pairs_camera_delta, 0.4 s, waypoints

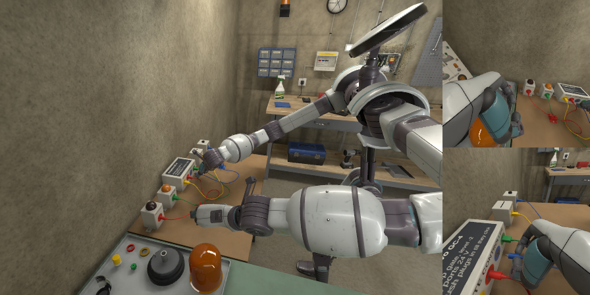R -128 161 1290, -51 71 48, 36 -33 87, 0, tips 25 42 133, 27 70 136, 9 56 79. L -34 234 759, -5 35 93, 100 -5 7, 12, tips 24 -36 133, 26 -81 136, 9 -55 93. Base. Camera 803, -1 -87 -49

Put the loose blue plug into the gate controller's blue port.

R: position x=-17 y=-2 z=+5 rotation rx=-0.4 ry=+0.0 rz=-0.8 grip=-1 thumb thumb_x=+0 thumb_y=+6 thumb_z=-2 index index_x=+1 index_y=-5 index_z=-2 middle middle_x=+0 middle_y=+0 middle_z=+0 | L: position x=+0 y=+0 z=+0 grip=+1 thumb thumb_x=+0 thumb_y=+0 thumb_z=+0 middle middle_x=+0 middle_y=+0 middle_z=+0
